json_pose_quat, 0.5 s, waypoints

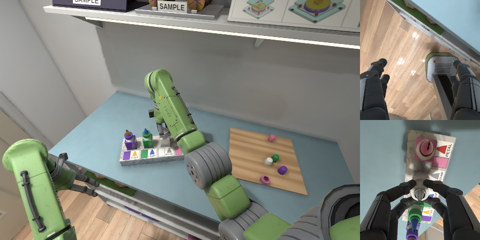R 583 -23 137, 1 0 -100, -99 -12 -1, 12, tips 18 -14 145, 18 14 146, -18 13 145, -18 -14 146. L 395 334 74, 0 0 -100, 0 -100 0, 126, tips 18 74 147, 18 -74 147, -18 -74 147, -18 74 147. Base. Head -10 45. Camera 113 -13 673, 70 -12 -71, -17 -99 0
{"right": {"position": [0.583, -0.023, 0.137], "rotation": [0.002, -0.747, 0.665, -0.002], "gripper": 0.012, "thumb": [0.018, -0.014, 0.145], "index": [0.018, 0.014, 0.146], "middle": [-0.018, 0.013, 0.145], "ring": [-0.018, -0.014, 0.146]}, "left": {"position": [0.395, 0.334, 0.074], "rotation": [0.000, 1.000, 0.000, -0.001], "gripper": 0.126, "thumb": [0.018, 0.074, 0.147], "index": [0.018, -0.074, 0.147], "middle": [-0.018, -0.074, 0.147], "ring": [-0.018, 0.074, 0.147]}, "base": [0.000, 0.000, 0.000], "head": [-0.173, 0.784]}

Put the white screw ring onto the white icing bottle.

{"right": {"position": [0.584, -0.023, 0.136], "rotation": [0.000, -0.311, 0.951, -0.004], "gripper": 0.000, "thumb": [0.018, -0.004, 0.141], "index": [0.019, 0.001, 0.141], "middle": [-0.017, 0.000, 0.140], "ring": [-0.017, -0.001, 0.141]}, "left": {"rotation": [0.000, 1.000, 0.000, 0.000]}}
